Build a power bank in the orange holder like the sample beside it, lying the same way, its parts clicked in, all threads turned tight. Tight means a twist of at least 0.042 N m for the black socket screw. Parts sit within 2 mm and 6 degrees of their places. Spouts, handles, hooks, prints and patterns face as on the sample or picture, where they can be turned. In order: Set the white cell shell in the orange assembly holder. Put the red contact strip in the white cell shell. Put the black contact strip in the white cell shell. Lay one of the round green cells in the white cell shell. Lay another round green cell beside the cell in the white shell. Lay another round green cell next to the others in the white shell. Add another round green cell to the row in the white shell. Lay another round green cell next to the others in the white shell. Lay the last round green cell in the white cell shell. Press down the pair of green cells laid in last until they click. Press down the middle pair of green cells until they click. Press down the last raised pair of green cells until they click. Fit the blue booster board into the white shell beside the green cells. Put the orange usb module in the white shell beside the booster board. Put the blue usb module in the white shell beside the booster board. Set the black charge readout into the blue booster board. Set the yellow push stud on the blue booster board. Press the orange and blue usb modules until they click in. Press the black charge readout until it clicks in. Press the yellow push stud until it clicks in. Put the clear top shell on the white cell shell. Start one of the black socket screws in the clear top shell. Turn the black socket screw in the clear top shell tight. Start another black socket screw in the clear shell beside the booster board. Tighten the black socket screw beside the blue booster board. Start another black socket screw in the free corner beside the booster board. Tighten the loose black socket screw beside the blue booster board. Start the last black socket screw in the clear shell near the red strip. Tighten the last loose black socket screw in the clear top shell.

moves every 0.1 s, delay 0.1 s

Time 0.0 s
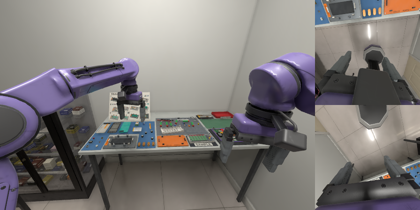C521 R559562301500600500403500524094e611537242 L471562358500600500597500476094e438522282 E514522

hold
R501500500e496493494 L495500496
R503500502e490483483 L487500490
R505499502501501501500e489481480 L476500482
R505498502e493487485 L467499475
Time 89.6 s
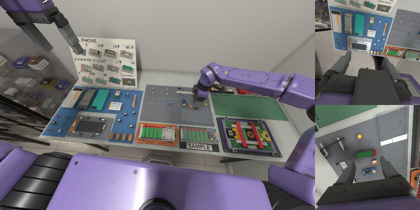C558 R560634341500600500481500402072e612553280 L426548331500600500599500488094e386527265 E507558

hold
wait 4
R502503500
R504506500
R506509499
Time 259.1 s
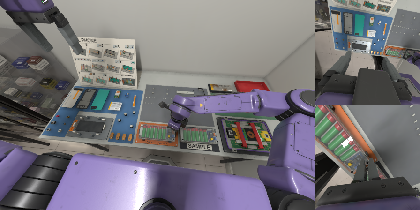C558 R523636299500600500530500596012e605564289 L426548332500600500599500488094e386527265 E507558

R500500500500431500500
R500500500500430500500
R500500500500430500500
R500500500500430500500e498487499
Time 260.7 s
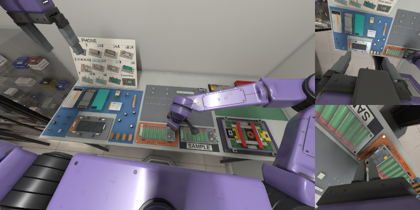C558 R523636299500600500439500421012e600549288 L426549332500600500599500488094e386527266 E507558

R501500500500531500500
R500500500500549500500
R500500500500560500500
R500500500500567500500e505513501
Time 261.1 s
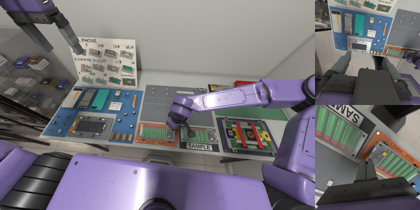C558 R523636299500600500412500452005e601551288 L426549332500600500599500488094e386527266 E507558

R500500500500569500500
R500500500500570500500
R500500500500570500500
R500500500500570500500
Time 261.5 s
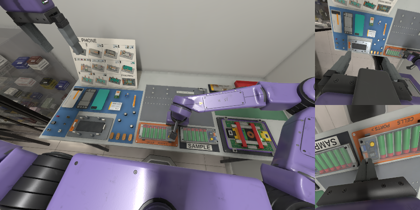C558 R523636299500600500407500536005e603556289 L426548332500600500599500488094e386527265 E507558

R500500500500569500500e506516500
R500500500500569500500
R500500500500569500500
R500500500500570500500
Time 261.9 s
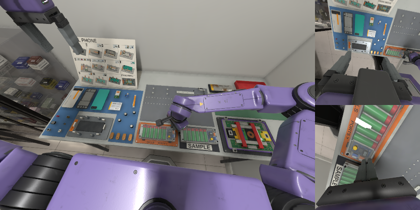C558 R523636299500600500467500595005e604561289 L426548332500600500599500488094e386527265 E507558

R500500500500570500500
R500500500500570500500e505519499
R500500500500570500500
R500500500500570500500
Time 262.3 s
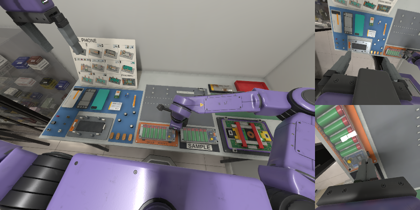C558 R523636299500600500552500585005e605568289 L426548332500600500599500488094e386527265 E507558

R500500500500569500500
R500500500500569500500
R500500500500569500500e501521498
R500500500500570500500
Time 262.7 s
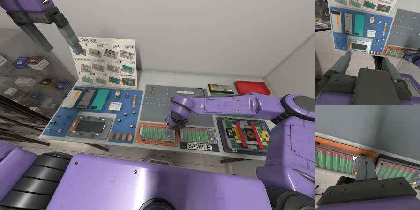C558 R523636299500600500599500515005e606574288 L426548332500600500599500488094e386527265 E507558

R500500500500570500500
R500500500500570500500
R499500500500569500500
R499500500500569500500
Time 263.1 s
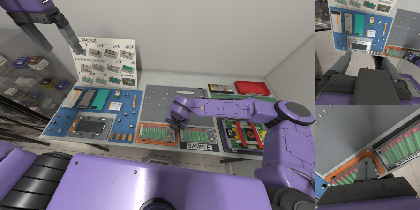C558 R523636299500600500575500434005e606581287 L426548332500600500599500488094e386527266 E507558

R499500500500568500500
R500500500500562500500
R500500500500553500500e498519496
R500500500500534500500
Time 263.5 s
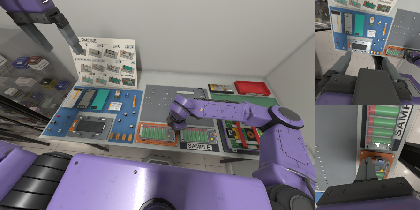C558 R523636299500600500503500400005e606588286 L426548332500600500599500488094e386527265 E507558

hold
hold
hold
R500500500500485500510
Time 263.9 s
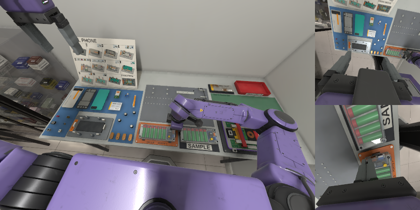C558 R523636299500600500481500402005e605590286 L426548332500600500599500488094e386527266 E507558

R500500500500469500507
R500500500500451500500
R500500500500440500500
R500500500500433500500
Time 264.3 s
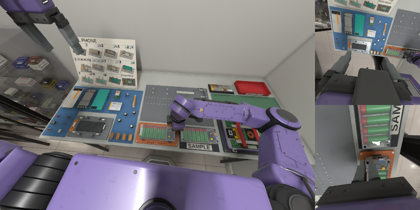C558 R523636299500600500523500403012e606585287 L426549332500600500599500488094e386527265 E507558

R500499500500431500500
R500499500500431500500
R500499500500430500500e501482502
R500500499500430500500
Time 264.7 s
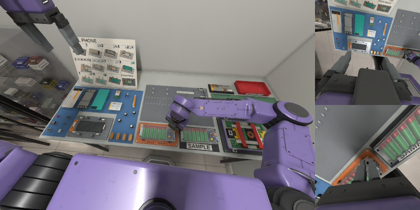C558 R523636299500600500589500454012e606577288 L426548332500600500599500488094e386527265 E507558

R500500499500430500500
R500500500500431500500
R500500500500431500500
R500500500500431500500
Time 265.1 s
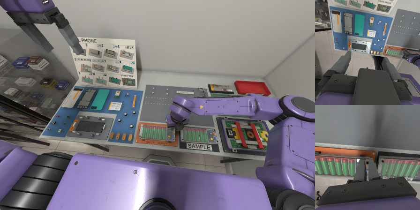C558 R523636299500600500592500538012e606570289 L426549332500600500599500488094e386527266 E507558

R500499500500430500500e497484501
R500499500499430500500
R501500500499430500500
R500500500500431500500
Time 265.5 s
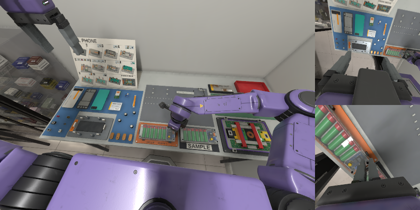C558 R523636299500600500530500596012e605565289 L426549332500600500599500488094e386527266 E507558

R500500500500431500500
R500499500500431500500e496488500
R500500500500430500500
R500500500500430500500
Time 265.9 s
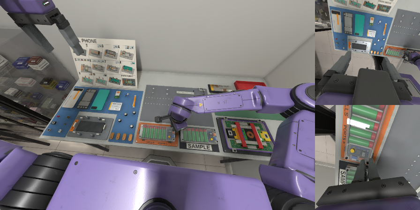C558 R523636299500600500446500584012e603559289 L426549332500600500599500488094e386527266 E507558

R500500500500430500500
R500499500500431500500
R500500500500431500500
R500500500499430500500
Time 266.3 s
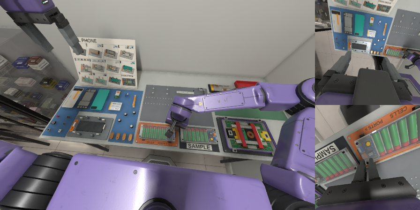C558 R523636299500600500401500513012e602553289 L426549332500600500599500488094e386527266 E507558

R500500500500431500500e496491499
R501499500500438500500
R501500499500448500500
R500500500500466500500
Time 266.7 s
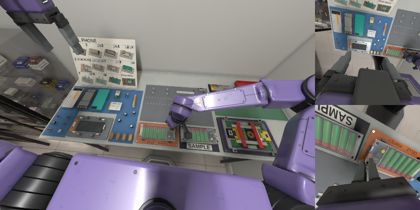C558 R523636299500600500418500442012e601550288 L426548332500600500599500488094e386527265 E507558

R500500500
hold
hold
hold
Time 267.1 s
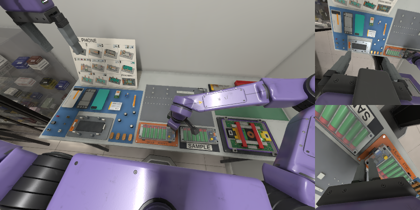C558 R523636299500600500439500421012e600549288 L426548332500600500599500488094e386527265 E507558

R500500500500515499488
R500500500500531499500
R500500500500549500500
R500500500500560500500
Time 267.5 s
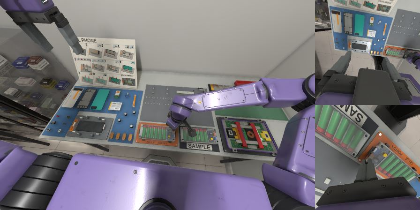C558 R523636299501600500422500437005e600549288 L426548332500600500599500488094e386527266 E507558

R500500500500567500500e506514501
R500500500500569500500
R500500500501570500500
R500500500501570500500
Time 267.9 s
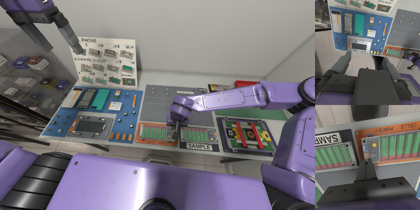C558 R523636299500600500403500525005e602555289 L426548332500600500599500488094e386527265 E507558

R500500500500570500500
R500500500500569500500e504516501
R500500500500569500500
R500500500500570500500
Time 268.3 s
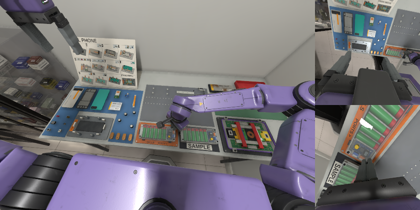C558 R523636299500600500457500590005e604560289 L426549332500600500599500488094e386527265 E507558

R500500500501570500500
R500500500501570500500
R500500500501569500500e505519499
R500500500500570501500
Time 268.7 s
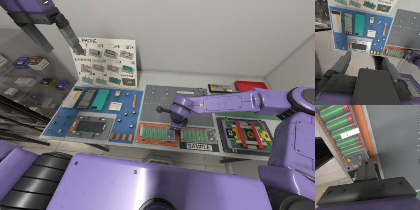C558 R523636299500600500542500591005e605566289 L426549332500600500599500488094e386527266 E507558

R500500500500570500500
R500500500500570500500
R500500500500569500500
R500500500500569500500
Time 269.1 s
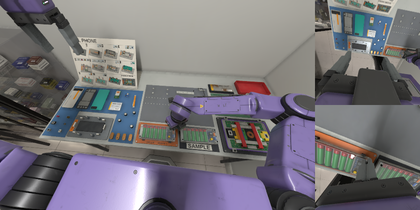C558 R523636299500600500597500526005e606572288 L426549332500600500599500488094e386527265 E507558

R500500499500569500500
R500500499500570500500e502522497
R499500499500570500500
R499500500500570500500
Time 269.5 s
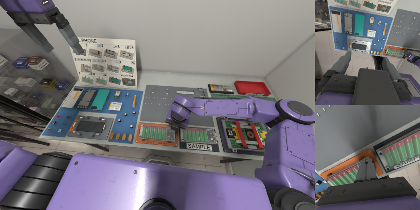C558 R523636299500600500582500442005e606580287 L426549332500600500599500488094e386527265 E507558

R499500500500569500500
R500500500500568500500
R500500500500562500500
R500500500500553500500
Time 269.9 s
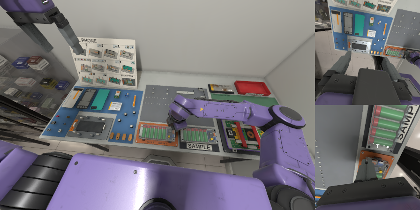C558 R523636299500600500511500401005e606586286 L426548332500600500599500488094e386527265 E507558

R500500500500534500500
hold
hold
hold
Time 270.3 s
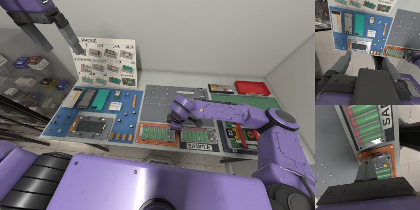C558 R523636299500600500481500402005e606589286 L426548332500600500599500488094e386527266 E507558

R500500500500485500510
R500500500500469500507
R500500500500451500500
R500500500500440500500
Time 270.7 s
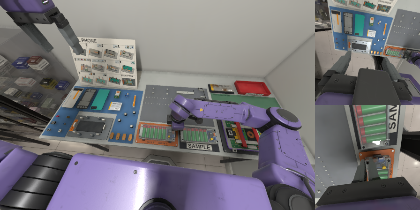C558 R523636299500600500513500401012e606586286 L426548332500600500599500488094e386527265 E507558

R500500500500433500500e501483503
R500500499500431500500
R500500499500430500500
R500499500500430500500
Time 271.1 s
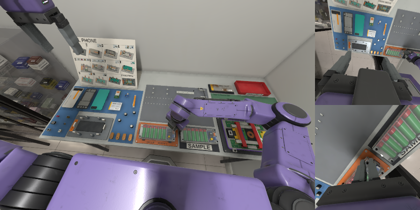C558 R523636299500600500583500444012e606579288 L426548332500600500599500488094e386527265 E507558

R500499500500430500500
R500499500500431500500
R500500500499431500500
R500500500499431500500e499485501
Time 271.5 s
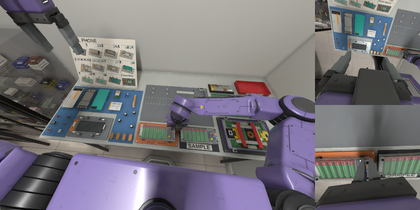C558 R523636299500600500596500528012e606571288 L426548332500600500599500488094e386527266 E507558

R500500500500430500500
R500500500500430500500
R500499500500430500500
R500500500500431500500
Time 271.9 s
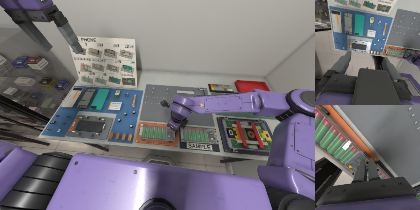C558 R523635299500600500540500592012e605564289 L426548332500600500599500488094e387526265 E507558

R500500500500431500500
R500500500500431500500
R500499500499430500500e498486500
R500499500499430500500
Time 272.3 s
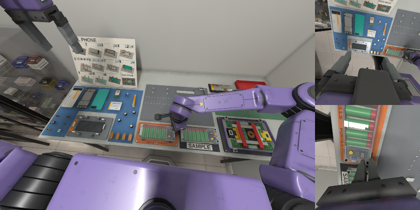C558 R523635299500600500456500590012e603558289 L426548332500600500599500488094e387526265 E507558

R500500500500430500500
R500500500500431500500
R500500499500431500500
R500499500500430500500
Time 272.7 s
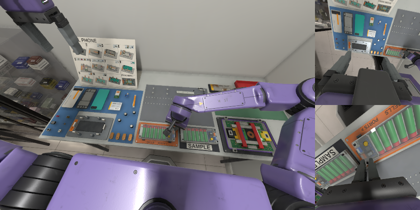C558 R523636299500600500403500524012e602554289 L426548332500600500599500488094e386527265 E507558

R501500500500430500500e497490499
R500500500500431500500
R500500500500438500500
R500500500500448500500
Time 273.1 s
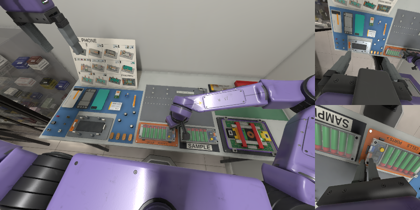C558 R523636299500600500418500442012e600550288 L426548332500600500599500488094e386527265 E507558

R500500500500467500500
R500500500500484499500
hold
hold
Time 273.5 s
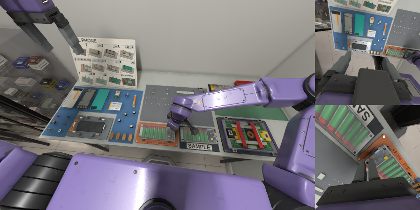C558 R523636299500600500439500421012e600549288 L426548332500600500599500488094e386527266 E507558

hold
R500500499500515500488
R500500499500531501500
R500500500500549501500
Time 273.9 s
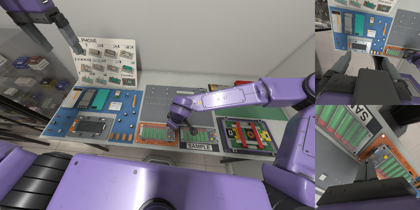C558 R523636299500600500427500432005e600549288 L426548332500600500599500488094e386527265 E507558

R500500500500560500500e506513501
R500500500500567500500
R500500500500570500500
R500500500500570500500
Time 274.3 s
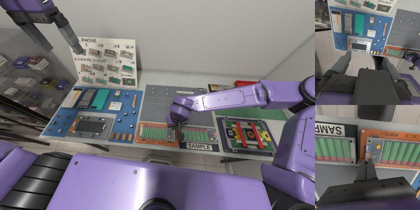C558 R523636299500600500400500504005e602553289 L426548332500600500599500488094e386527265 E507558

R500500500500570500500
R500500500500569500500
R500500500500569500500e507516500
R500500500500569500500
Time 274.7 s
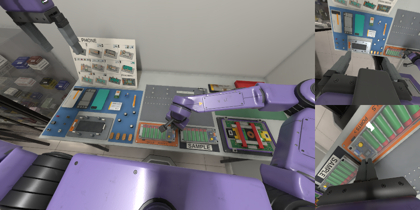C558 R523636299500600500439500579005e603558289 L426548332500600500599500488094e386527265 E507558

R500500500500570500500
R500500500501570500500
R500500500501570500500
R500500500501570500500
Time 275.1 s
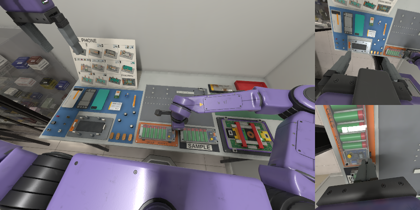C558 R523636299500600500522500598005e604563289 L426548332500600500599500488094e386527266 E507558

R500500500500570500500e505519499
R500500500500569500500
R500500500500569500500
R500500500500569500500
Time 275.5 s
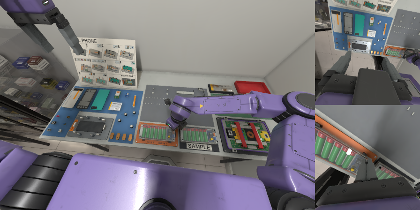C558 R523637299500600500589500546005e606571289 L426549332500600500599500488094e386527266 E507558

R500500500500570500500
R500500500501570500500
R500500500501570500500e502522497
R500500500500569500500
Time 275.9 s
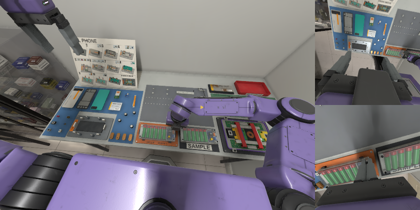C558 R523637299500600500592500461005e606577288 L426549332500600500599500488094e386527266 E507558

R500500500500569500500
R500500500500570500500
R500500500500569500500
R500500500500562500500
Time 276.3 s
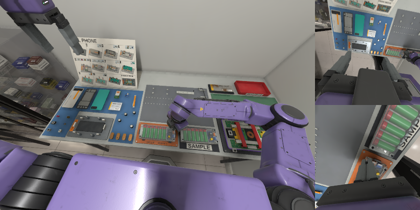C558 R523637299500600500530500405005e606585287 L426549332500600500599500488094e386527266 E507558

R500500500500552501500
R500500500500533500500
R500500500500516500500
hold
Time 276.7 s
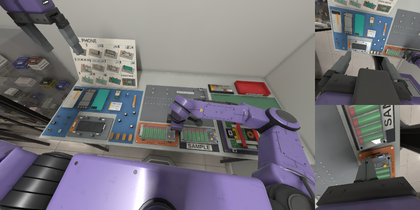C558 R523637299500600500482500402005e606589286 L426549332500600500599500488094e386527266 E507558

hold
hold
R500500500500485500510
R500500500500469500507
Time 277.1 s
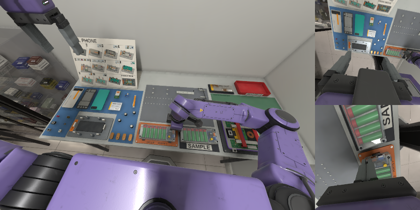C558 R523637299500600500485500401013e606588286 L426549332500600500599500488094e386527266 E507558

R500500500500451500500
R500500500500440500500
R500499500500433500500e502482503
R500499499500431500500
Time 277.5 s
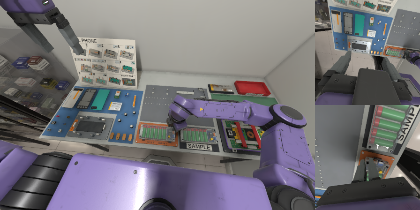C558 R523637299500600500552500414012e606582287 L426549332500600500599500488094e386527266 E507558

R500500499500430500500
R500500500500430500500
R500500500499430500500
R500499500499431500500
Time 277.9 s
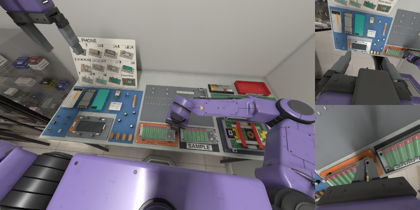C558 R523636299500600500599500485012e606575288 L426548332500600500599500488094e386527266 E507558

R500500500500431500500
R500500500500431500500e499486501
R500500500500430500500
R500499499500430500500
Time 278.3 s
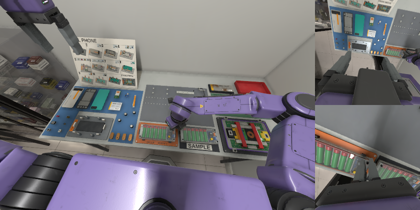C558 R523636299500600500575500566012e605568289 L426548332500600500599500488094e386527266 E507558

R500499500500430500500
R500500500500431500500
R500500500499431500500
R500500500499431500500
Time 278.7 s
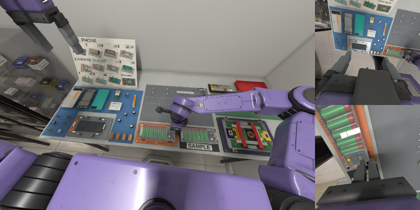C558 R523636299500600500498500600012e604562289 L426548332500600500599500488094e386527266 E507558

R500499500500430500500
R500500500500430500500e497488500
R500500500500430500500
R500500500500431500500
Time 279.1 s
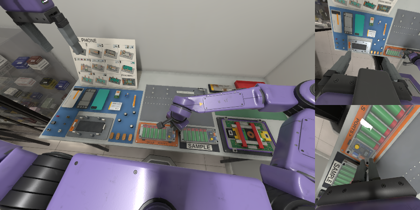C558 R523636299500600500422500562012e603557289 L426548332500600500599500488094e386527266 E507558

R500500500500431500500
R500499500500430500500
R500500500500430500500
R500500499500432500500e496491499
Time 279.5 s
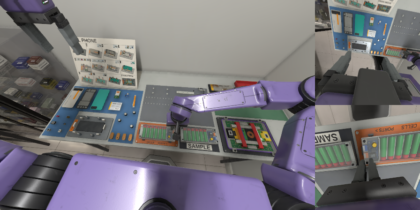C558 R523636299500600500402500480012e601551288 L426548332500600500599500488094e386527266 E507558

R500500500500438500500
R501499500500447499500
R501500500500466499500
hold
